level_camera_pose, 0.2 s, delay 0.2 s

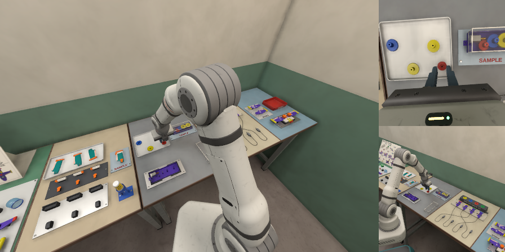R -156 598 483, -13 96 25, 88 0 47, 22. Base. Camera 1442, 0 70 71, 100 0 0
R461650371487596525588500547022 B500500500

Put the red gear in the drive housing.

R461654371
